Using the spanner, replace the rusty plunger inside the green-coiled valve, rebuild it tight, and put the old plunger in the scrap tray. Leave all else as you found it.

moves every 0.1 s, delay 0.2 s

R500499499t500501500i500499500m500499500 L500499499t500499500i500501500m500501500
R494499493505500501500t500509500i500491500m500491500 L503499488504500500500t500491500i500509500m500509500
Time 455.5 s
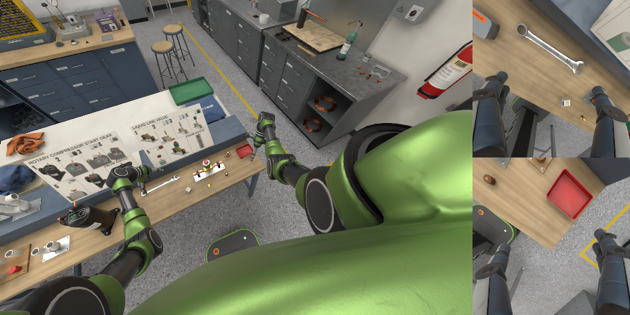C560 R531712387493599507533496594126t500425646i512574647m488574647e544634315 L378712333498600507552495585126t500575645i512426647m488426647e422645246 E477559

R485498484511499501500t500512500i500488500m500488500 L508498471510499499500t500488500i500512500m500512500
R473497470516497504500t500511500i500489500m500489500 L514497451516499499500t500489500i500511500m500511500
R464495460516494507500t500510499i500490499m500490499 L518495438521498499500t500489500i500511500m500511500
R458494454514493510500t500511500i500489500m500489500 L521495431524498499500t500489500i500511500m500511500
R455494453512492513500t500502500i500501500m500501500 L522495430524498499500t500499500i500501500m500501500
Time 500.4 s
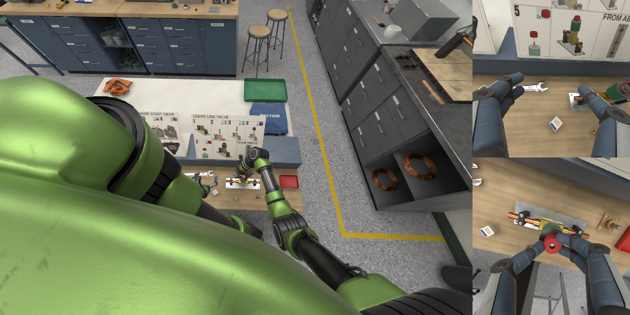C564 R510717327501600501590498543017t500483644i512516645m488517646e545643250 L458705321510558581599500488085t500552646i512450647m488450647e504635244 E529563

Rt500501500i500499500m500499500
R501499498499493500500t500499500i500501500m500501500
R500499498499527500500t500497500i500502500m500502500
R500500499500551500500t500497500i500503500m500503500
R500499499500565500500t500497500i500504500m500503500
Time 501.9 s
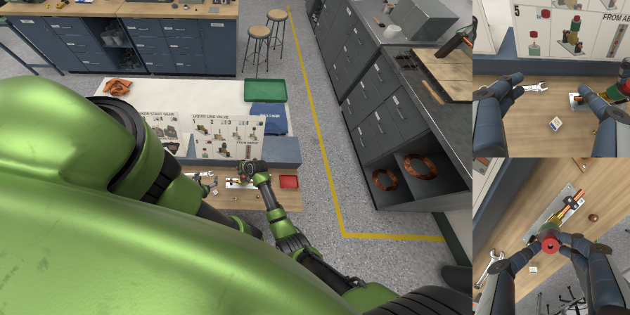C564 R511717327500600498566498425026t500476645i512519647m488519646e547649234 L458705321510558581599500488085t500552646i512450647m488450647e504635244 E529563

R500500500501502500500t500502500i500500501m500499500
Rt500506498i500493498m500494498
R500499499t500516493i500484494m500485494
Rt500524488i500478490m500479491
R500499499500488500500t500522489i500480491m500481492
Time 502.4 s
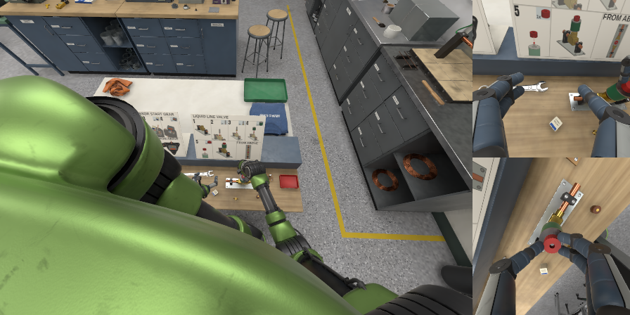C564 R510717327500600500557500418019t500481644i512518646m488517646e547649232 L458705321510558581599500488085t500552646i512450647m488450647e504635244 E529563

R500499499500468500500t500522490i500480492m500482493
R500499498500450500500t500521491i500481492
R499499498500437500500m500483493
R499499498500431501500
R499499498500428502500t500521491i500482493m500484494
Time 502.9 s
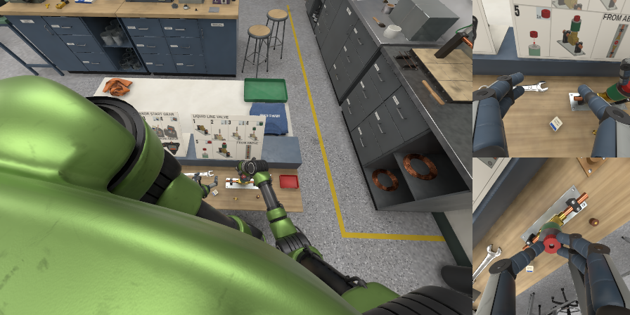C564 R510717327501600499583499444017t500482644i512516646m488515645e548648234 L458705321510558581599500488085t500552646i512450647m488450647e504635243 E529563

R500499498500427502500
R500499498500427501500
R500499497499428501500
R500499497499428501500t500520492m500485494
R500499497498437501500t500512495i500489496m500490496
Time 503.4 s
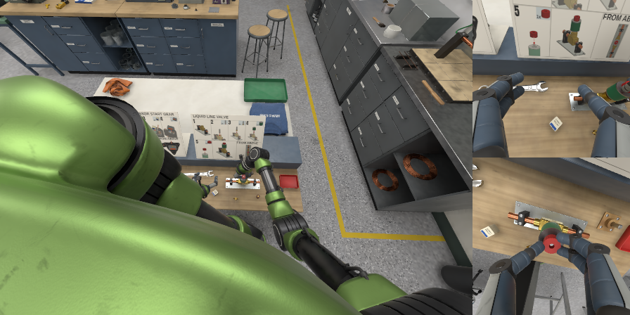C564 R510717327501600501591499542017t500482644i512516646m488515646e545644250 L458705321510558581599500488085t500552646i512450647m488450647e504635244 E529563

R500499497498459500500t500502499i500498499m500498499
R500499498498489500500t500499500i500501500m500501500
R500499498499523500500t500498500i500502500m500502500
R500499499500549500500t500497500i500503500m500503500
R499500498500564500500t500497500i500503500m500503500
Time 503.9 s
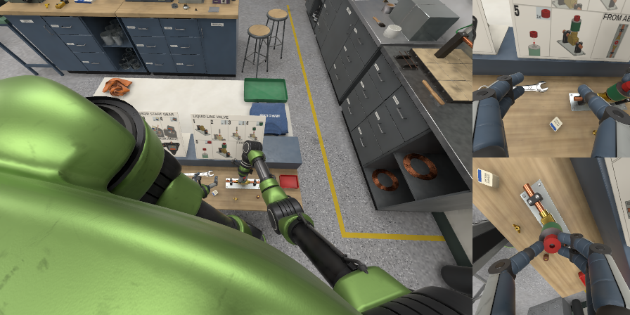C564 R510717326500600500550500586021t500480644i512518646m488517646e541637261 L458705321510558581599500488085t500552646i512450647m488450647e504635243 E529563

R499499499500570500500t500497500
R499499499500571500500t500499500
R500499500500572501500i500503500m500504500
R499499500501572501500t500499501i500503500m500504500
R500499500501571501500t500501502i500496501m500497501
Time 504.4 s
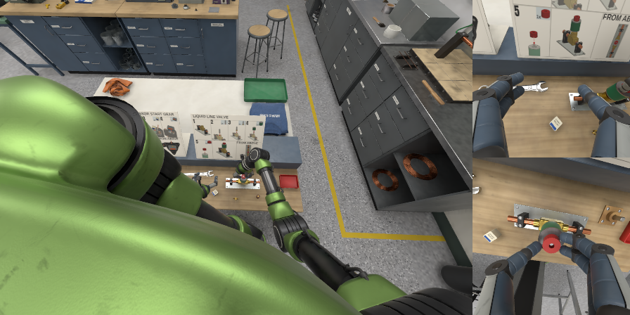C564 R510717327501600499599499513027t500476644i512521646m488520646e545644249 L458705321510558581599500488085t500552646i512450647m488450647e504635244 E529563

R500499500502568500500t500502501i500496500m500496500
R499499500502561500500t500503500i500495500m500496500
R498498501502543501500t500502500i500496500m500497500
Rt500508497i500494498m500495498
Rt500519493i500485495m500486495
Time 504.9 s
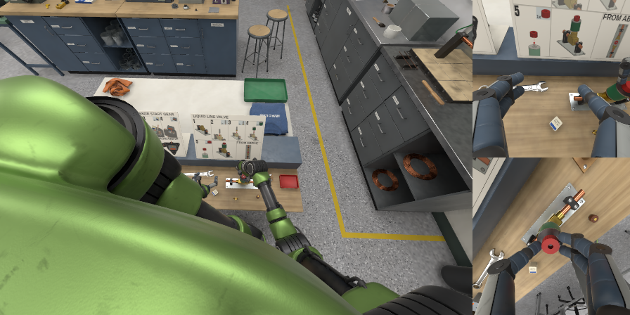C564 R510717327501600498567498426025t500477645i512519647m488519646e547649234 L458705321510558581599500488085t500552646i512450647m488450647e504635244 E529563

Rt500527487i500479491m500479491
Rt500523489
Rt500522490i500481492m500481493
R500499499501489499500t500519492i500482493m500483494
R500499498501470499500t500518492i500483493
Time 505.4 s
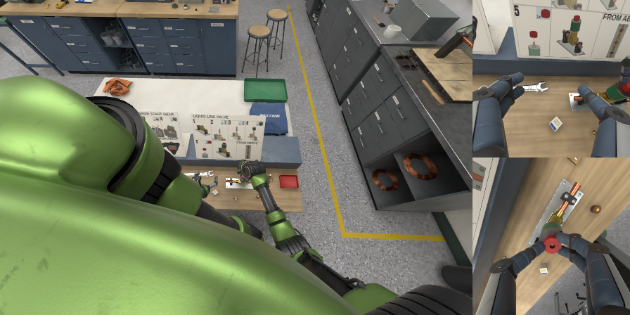C564 R510717327499600499557500418016t500483643i512516646m488516646e547649232 L458705321510558581599500488085t500552646i512450647m488450647e504635243 E529563

R500499498500452500500t500517493i500484494m500484494
R500499498500439500500i500485494m500485494
R500499498500432501500t500517493i500486494m500486494
R500499498500428502500m500487495
R500499498500427502500i500487495
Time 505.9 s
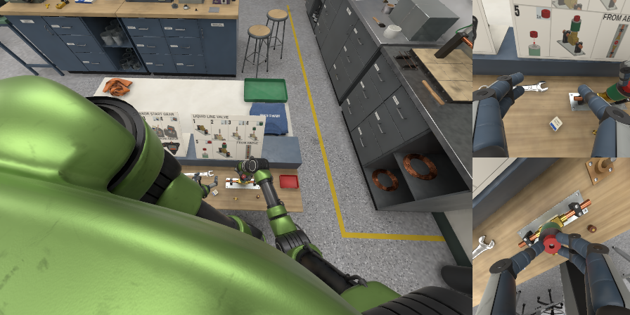C564 R510717327502600500591498459017t500482644i512515646m488516646e547648236 L458705321510558581599500488085t500552646i512450647m488450647e504635243 E529563

R500499498499427501500t500516494
R500499497499427501500
R500499497499427501500
R500499497498435501500t500511496i500491497m500491497
R500499497498457500500t500503499i500498499m500498499
